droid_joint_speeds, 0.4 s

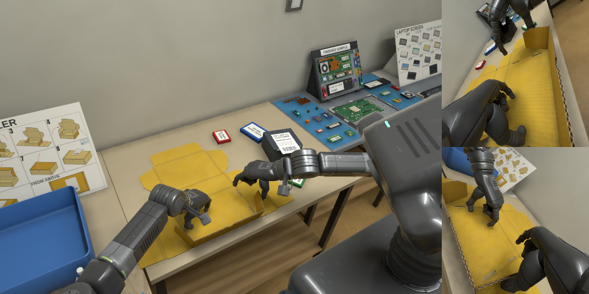R joints 61 46 -70 119 37 -56 42, 476 -76 849, 17 13 -98, 81 55 21, 53, tips 14 0 124, 15 92 125, 6 44 74, -10 40 66, -21 39 60. L joints 65 42 -74 100 72 -50 -8, 491 91 793, 3 -2 -100, -50 87 -3, 40, tips 13 -10 118, 15 -87 122, 6 -44 74, -10 -40 66, -22 -39 60. Torso joints 242. Base. Camera -29 321 1566, 66 -38 -65, -48 -88 2

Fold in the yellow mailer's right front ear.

[0.03, -0.43, -0.10, -0.07, -0.26, -0.40, 0.34, 0.47, 0.001, 0.003, 0.002, 0.000, 0.000, 0.000, 0.000, 0.000, 0.000, 0.000, 0.000, 0.000, 0.000, 0.000, 0.000, 0.00, 0.00, 0.00, 0.00, 0.00, 0.00, 0.00, 0.51, 0.000, -0.004, -0.002, 0.000, -0.003, 0.002, 0.000, 0.000, 0.000, 0.000, 0.000, 0.000, 0.000, 0.000, 0.000, -0.001, 0.000, 0.000, 0.000]
